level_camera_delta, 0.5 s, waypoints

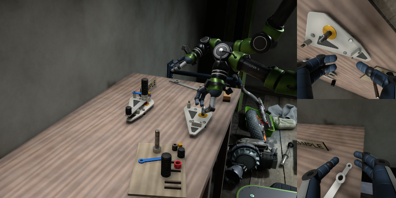R 147 515 1571, -81 58 9, 12 1 99, 36, tips 0 -27 145, 12 26 146, -12 26 146. L 213 513 1032, -40 91 9, 12 15 -98, 41, tips 0 30 129, 12 -29 131, -12 -29 131. Base. Camera 596, 0 41 91, 100 0 0

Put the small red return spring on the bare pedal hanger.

R500500500500500500499t500501500i500500500m500500500 L477507443552411510501t500500500i500500500m500500500 B500500500
